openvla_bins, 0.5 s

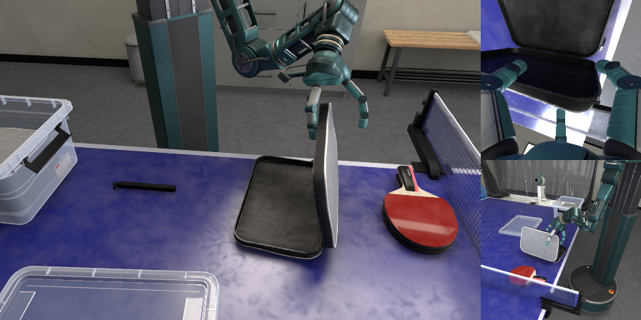R 201 -79 765, 14 94 31, 67 -32 67, 121, tips 0 -69 152, 60 35 153, -60 34 153. Camera 601, 0 -78 -63

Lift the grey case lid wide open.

187 144 154 110 90 157 209 128 128 128 128 128 128 128 128 128
